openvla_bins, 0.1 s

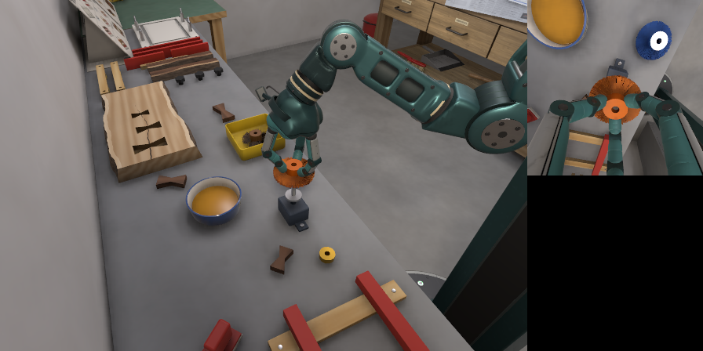R 60 -22 657, 4 72 69, 98 -15 10, 27, tips 0 -21 152, 20 11 152, -18 11 152. Base. Camera 1430, -4 -73 -68

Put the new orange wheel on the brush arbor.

128 132 132 128 128 128 20 128 128 128 128 128 128 128 128 128 128 128 128
